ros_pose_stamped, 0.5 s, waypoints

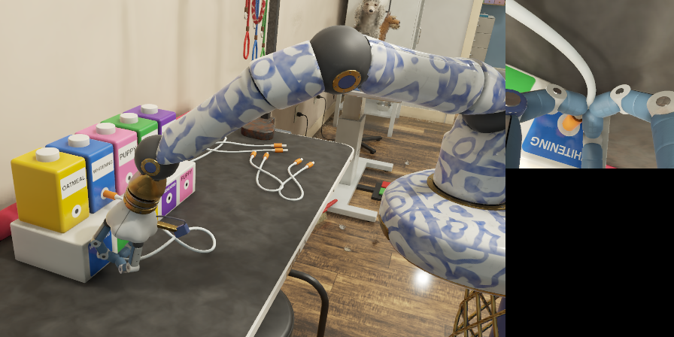R 717 24 35, 33 -15 -93, 44 90 1, 0, tips 0 -11 132, 7 5 132, -3 5 131. Base. Camera 527 801 582, -6 -91 -40, -100 4 7
pose: {position: {x: 0.7174, y: 0.0239, z: 0.0354}, orientation: {x: 0.222, y: 0.957, z: -0.037, w: 0.183}}
gripper: {position: 0.0004}
thumb: {thumb_x: 0.0000, thumb_y: -0.0106, thumb_z: 0.1320}
index: {index_x: 0.0069, index_y: 0.0045, index_z: 0.1315}
middle: {middle_x: -0.0031, middle_y: 0.0048, middle_z: 0.1310}
base: {forward: 0.0000, left: 0.0000, turn_left: 0.000}

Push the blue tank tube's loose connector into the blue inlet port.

pose: {position: {x: 0.7159, y: 0.0254, z: 0.0348}, orientation: {x: 0.220, y: 0.957, z: -0.037, w: 0.186}}
gripper: {position: 0.0120}
thumb: {thumb_x: 0.0000, thumb_y: 0.0054, thumb_z: 0.1188}
index: {index_x: -0.0141, index_y: -0.0084, index_z: 0.1113}
middle: {middle_x: 0.0130, middle_y: -0.0071, middle_z: 0.1118}
base: {forward: 0.0004, left: -0.0001, turn_left: -0.001}
